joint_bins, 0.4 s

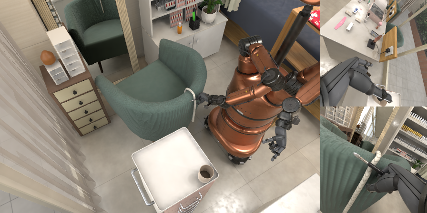R joints -72 94 -52 117 -5 26 153, 398 -144 715, 38 -25 -89, -15 -97 21, 0, tips 12 30 105, 19 38 45, 4 37 42, -10 36 44. L joints 23 -8 7 135 65 -27 53, 438 387 1049, 98 4 -20, 17 -71 68, 61, tips 13 11 103, 13 -89 104, 5 -36 62, -8 -34 56. Torso joints 24. Camera 1000 490 1971, -25 -49 -84, -87 49 -3

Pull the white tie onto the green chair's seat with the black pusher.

128 128 128 128 128 128 128 1 128 128 128 128 128 128 128 128 128 128 128 128 128 128 128 128 128 128 128 193 128 128 128 128 128 128 128 128 128 128 128 128 128
